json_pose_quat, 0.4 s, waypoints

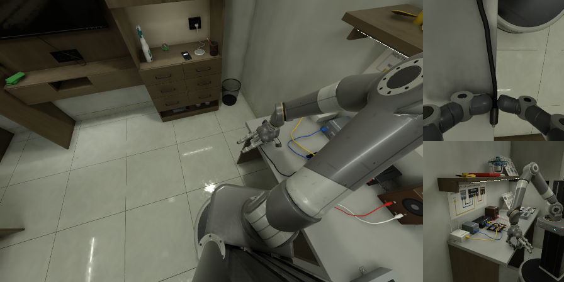R 470 -39 4, -4 10 -99, -42 90 11, 6, tips 0 -14 157, 30 122 160, 0 15 160, -30 125 157. Base. Camera 7 168 741, 51 9 -86, 18 -98 0
{"arm": {"position": [0.470, -0.039, 0.004], "rotation": [0.007, 0.215, -0.975, -0.052], "gripper": 0.006, "thumb": [0.000, -0.014, 0.157], "index": [0.030, 0.122, 0.160], "middle": [0.000, 0.015, 0.160], "ring": [-0.030, 0.125, 0.157]}, "base": [0.000, 0.000, 0.000]}

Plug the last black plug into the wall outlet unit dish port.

{"arm": {"position": [0.469, -0.039, 0.003], "rotation": [0.008, 0.215, -0.975, -0.054], "gripper": 0.002, "thumb": [0.000, -0.012, 0.158], "index": [0.030, 0.125, 0.157], "middle": [0.000, 0.012, 0.159]}}
